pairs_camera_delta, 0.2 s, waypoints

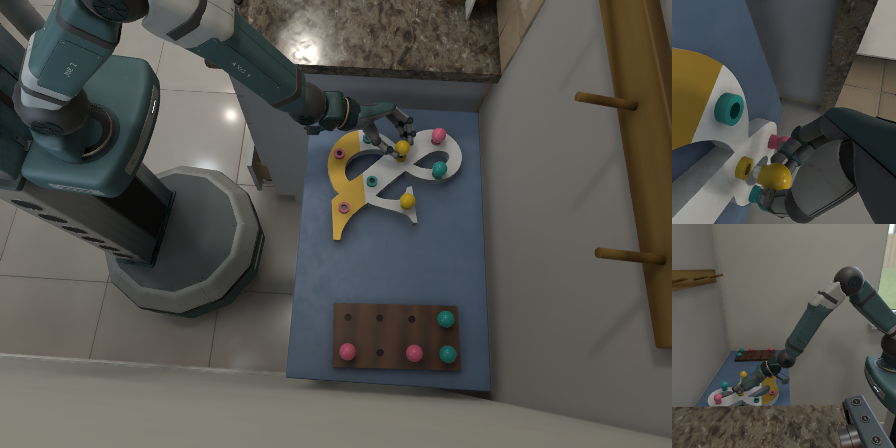R 139 -167 929, 62 68 38, 65 -72 24, 25, tips 15 27 124, 24 68 126, 6 67 126. Base. Camera 895, 0 -32 -95

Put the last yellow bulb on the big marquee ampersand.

position x=+1 y=+2 z=+5 grip=-14 thumb thumb_x=+0 thumb_y=+6 thumb_z=-1 index index_x=+0 index_y=-3 index_z=-1 middle middle_x=+0 middle_y=-2 middle_z=-1 | base forward=+0 left=+0 turn_left=+0.0
